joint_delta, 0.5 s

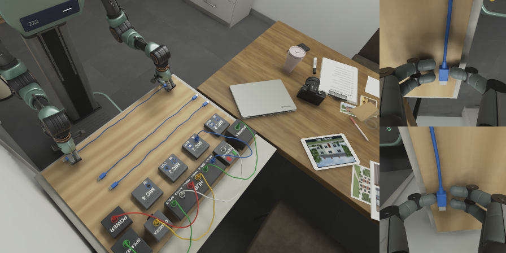R joints 11 -2 94 -10 -105 -4, 478 -254 15, 1 -13 -99, 100 2 0, 20, tips 0 -19 129, 12 18 130, -12 18 131. L joints 4 10 103 2 -107 4, 432 314 12, -1 13 -99, -100 -7 0, 20, tips 0 19 129, 12 -18 131, -12 -18 130. Torso joints 700. Base. Camera 1096 -254 1006, -34 42 -84, 69 72 8

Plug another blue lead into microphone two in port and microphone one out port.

R499500495500507501492t500501500i500492500m500497499 L498500495500507500491t500499500i500507499m500508500 B500500500
